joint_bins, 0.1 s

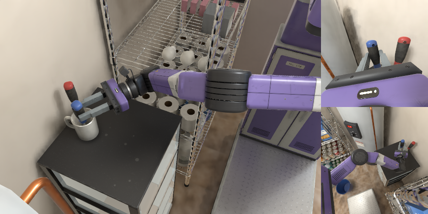R joints 62 96 131 70 155 85 49, 545 -765 170, 80 -59 -7, -58 -81 10, 33. Torso joints 418. Camera 922 -322 840, -58 -26 -78, -41 91 0

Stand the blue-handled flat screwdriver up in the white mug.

128 128 128 128 129 128 128 144 128
